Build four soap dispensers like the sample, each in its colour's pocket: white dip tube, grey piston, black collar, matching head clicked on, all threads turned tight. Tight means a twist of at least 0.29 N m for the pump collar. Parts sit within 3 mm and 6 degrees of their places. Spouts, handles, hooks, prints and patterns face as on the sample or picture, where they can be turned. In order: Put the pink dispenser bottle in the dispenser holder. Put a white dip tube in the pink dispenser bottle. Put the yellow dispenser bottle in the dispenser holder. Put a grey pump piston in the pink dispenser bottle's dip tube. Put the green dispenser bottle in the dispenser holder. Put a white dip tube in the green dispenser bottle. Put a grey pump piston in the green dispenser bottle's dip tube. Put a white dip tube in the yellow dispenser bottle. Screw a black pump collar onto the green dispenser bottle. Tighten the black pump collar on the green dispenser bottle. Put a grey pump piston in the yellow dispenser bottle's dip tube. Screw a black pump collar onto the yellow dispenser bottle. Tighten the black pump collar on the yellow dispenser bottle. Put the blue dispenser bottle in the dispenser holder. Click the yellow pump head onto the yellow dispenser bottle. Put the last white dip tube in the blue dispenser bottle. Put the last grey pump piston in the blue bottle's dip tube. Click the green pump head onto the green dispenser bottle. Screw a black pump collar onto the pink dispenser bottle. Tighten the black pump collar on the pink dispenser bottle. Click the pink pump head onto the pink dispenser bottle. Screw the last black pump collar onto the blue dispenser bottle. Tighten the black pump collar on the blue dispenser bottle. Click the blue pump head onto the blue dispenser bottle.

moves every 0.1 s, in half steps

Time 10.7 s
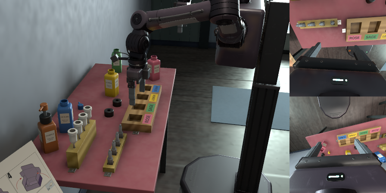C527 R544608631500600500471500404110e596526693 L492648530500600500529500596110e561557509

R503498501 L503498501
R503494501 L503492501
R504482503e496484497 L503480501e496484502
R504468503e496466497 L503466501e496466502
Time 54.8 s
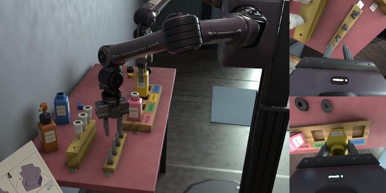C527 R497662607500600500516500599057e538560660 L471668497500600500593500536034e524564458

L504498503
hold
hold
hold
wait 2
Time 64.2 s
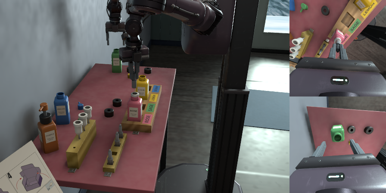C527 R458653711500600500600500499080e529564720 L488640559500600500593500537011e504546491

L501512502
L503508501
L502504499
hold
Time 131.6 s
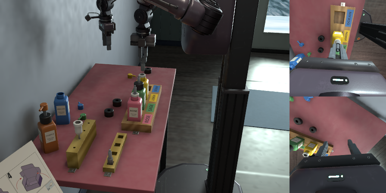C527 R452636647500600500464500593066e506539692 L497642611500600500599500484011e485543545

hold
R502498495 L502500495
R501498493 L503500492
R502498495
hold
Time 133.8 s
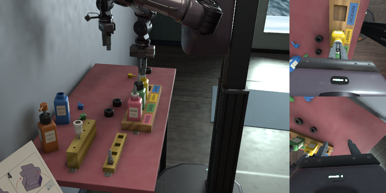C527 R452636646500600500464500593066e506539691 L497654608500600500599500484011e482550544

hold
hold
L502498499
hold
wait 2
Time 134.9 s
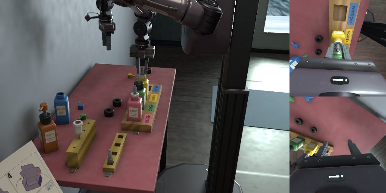C527 R452636646500600500464500593066e506539691 L497654608500600500599500484029e482551544

hold
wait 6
L501498497
L503482496
L501464497
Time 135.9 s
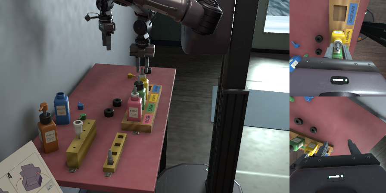C527 R452636646500600500464500593066e506539691 L497652608500600500599500484029e482550544

L487444491500498500500
L468432479
L439450464500496500500
R503500496 L411478451500492500540e510486445
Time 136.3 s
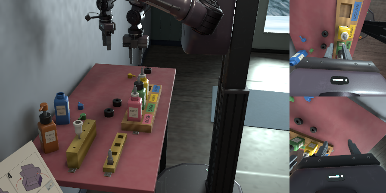C527 R452636646500600500464500593066e506539691 L486641603500600500599500487029e485544535

R505510487 L395498445500490500540e506496451
R509522476 L395506445500490500540e503506463
R515540460 L398512446500490500540e500512471
R522556443 L398514446500490500538e498514481
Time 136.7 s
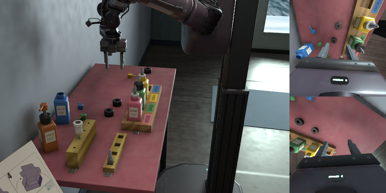C527 R453641641500600500464500593066e503541689 L466642592501600500600499494056e486544526

R525566431 L397516444501488502500e496516491
R524572425 L398516446501488502500e494518501
R526576424 L398516446501488502500e490520511
R527576426 L398516446499490503500
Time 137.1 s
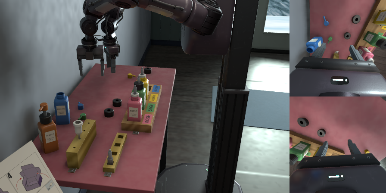C527 R459660623500600500464500593066e494550679 L439646578500600500600500504079e485548525

R527574426 L399518448498490501500
R526572428 L399518450500490500500
R523564436 L408516455501492502500e482550542
R520554449 L421514459499494503500
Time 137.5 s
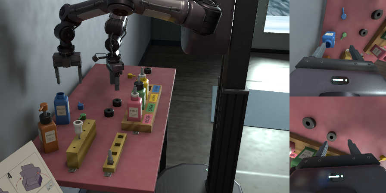C527 R464674610500600500464500593066e487561666 L420650569501600500600499510079e481555532

R516538464 L444510471499496503500
R511522477 L466504483
R507512488 L482502491
R506506493 L491500495500498500500e496528529
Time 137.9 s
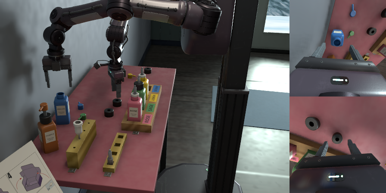C527 R466680603500600500464500593066e486566660 L410652564500600500599500511079e480561539

R503502496 L496500497e495526522
R502500499
hold
hold
hold
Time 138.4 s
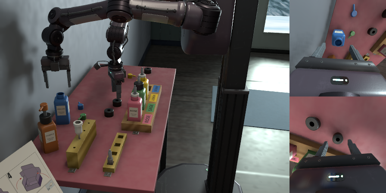C527 R466681603500600500464500593066e486567660 L409652563500600500599500512079e479563540

hold
R501498502 L507498501
R502498504 L510498502
R502498504
hold
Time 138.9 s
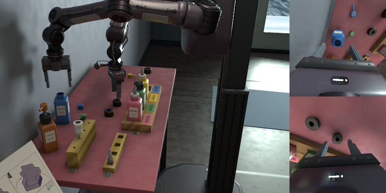C527 R466680603500600500464500593066e486567660 L409652564500600500599500512079e479563540

L506498499
hold
R503502501
R505518502
R507534501
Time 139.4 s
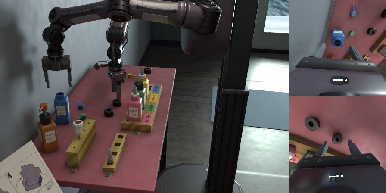C527 R466682603500600500464500593066e486568660 L409652564500600500599500512079e479563540

R506542499
R504542500
R503536501
R501530502
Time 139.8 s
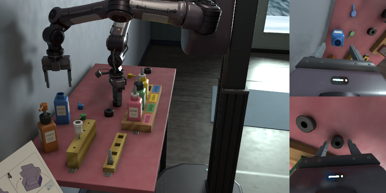C527 R467690603500600500464500593066e485574658 L409652564500600500599500512079e479563540

R501518502
R503504501
hold
R503498501500500500467
hold
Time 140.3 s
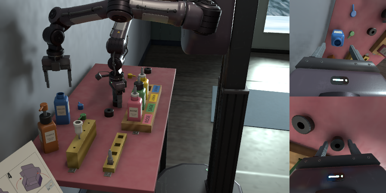C527 R467694603500600500463500593066e485576657 L409652564500600500599500512079e479563540

hold
hold
hold
hold
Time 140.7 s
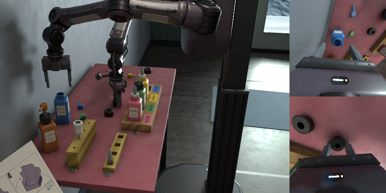C527 R467694603500600500463500593043e485576657 L409652564500600500599500512079e479563540

hold
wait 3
R503478501500498500500e498482496
R503456501500490500500
R505436502500464500500
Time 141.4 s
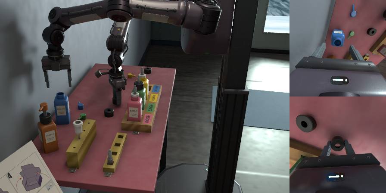C527 R467689603500600500460500592043e485571658 L409652564500600500599500512079e479562540

R510424502500438500500
R514420502500420500500
R520422504502408499500
R523428507502402499500
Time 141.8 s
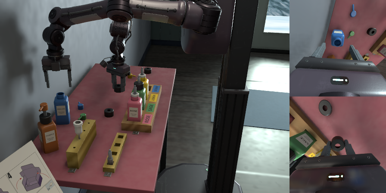C527 R469674604500600500422500562043e487555659 L409652564500600500599500512079e479562540

R526432508500402500500e525424497
R530436508499402498500
R532438507501402497500
R532440507500402500500
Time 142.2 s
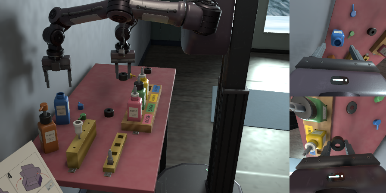C527 R475658605500600500402500483043e494538659 L409652564500600500599500512079e479563540

R535440508500402500500
R540438510500402500500
R543438511502406499500e548438504
R545444512502418499500e549446506
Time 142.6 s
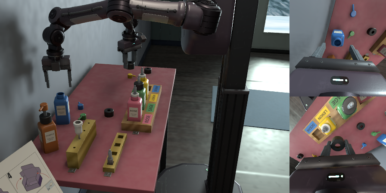C527 R483645608499600500439500421043e504524661 L409652564500600500599500512079e479563540

R544456510499434498500e542458509
R533482509499454498500e520480506
R520506506500472500500
R511514504500486500500
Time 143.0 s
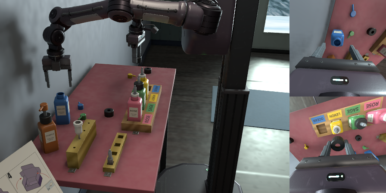C527 R491640609500600500473500404043e510518662 L410652564500600500599500512079e479563540

R504510500500494500500
R502504499500498500500
hold
R503500501
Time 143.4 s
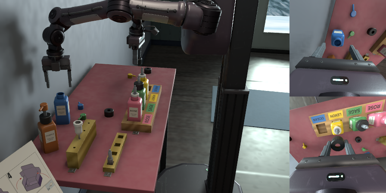C527 R491641609500600500476500403043e509518661 L409652564500600500599500512079e479563540

hold
hold
hold
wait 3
R514502498
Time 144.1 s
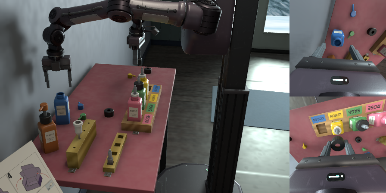C527 R491642610500600500476500403043e509518661 L409652564500600500599500512079e479563540

R525508493
R530510493
R528508494
R515508495
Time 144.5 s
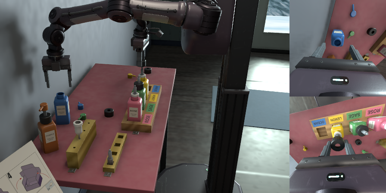C527 R495643608500600500476500403043e508519660 L409652564500600500599500512079e479563540

R506510499
R503518501
R503526501
R503532501
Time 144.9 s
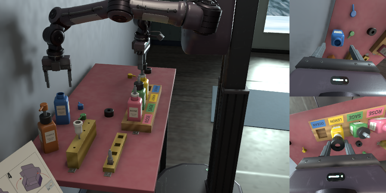C527 R497648608500600500476500403043e505522658 L409652564500600500599500512079e479563540

R502532499
R502532499
R503532501
R501530502
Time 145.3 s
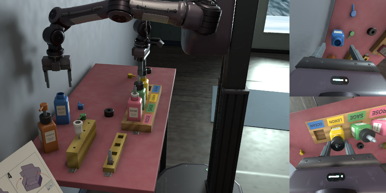C527 R497654608500600500476500403043e501527655 L409652564500600500599500512079e479563540

R501526502500506500500
R503516501500546500500
R503504501500588500500e485522516
R503500501501606502500
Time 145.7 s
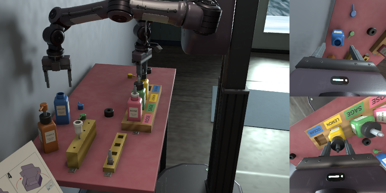C527 R497659608500600500445500417043e498531655 L409652564500600500599500512079e479563540

R503500501501610502500
R503500501498610501500
R503500501498610501500e489526525
R502500499499610503500
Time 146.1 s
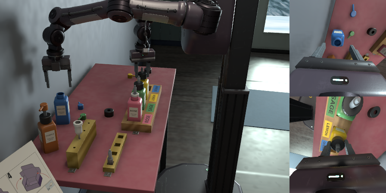C527 R497659608500600500401500485043e495537661 L409652564500600500599500512079e479563540

R502500499501610502500
R500500500500610500500
R500500500498612501500e491528519
R502500499499610503500
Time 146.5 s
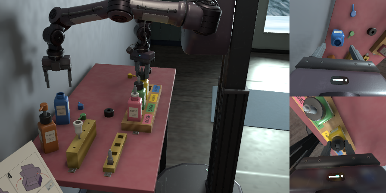C527 R497659608501600500417501556043e493543665 L409652564500600500599500512079e479563540

R502500499501610502500
R500500500501610502500
R500500500501610502500e494524511
R500500500501610502500
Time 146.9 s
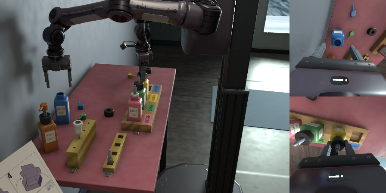C527 R497659608501600500497500600043e491549669 L409652564500600500599500512079e479563540

R500500500501610502500
R500500500501610502500e495526509
R500500500501610502500
R500500500501610502500
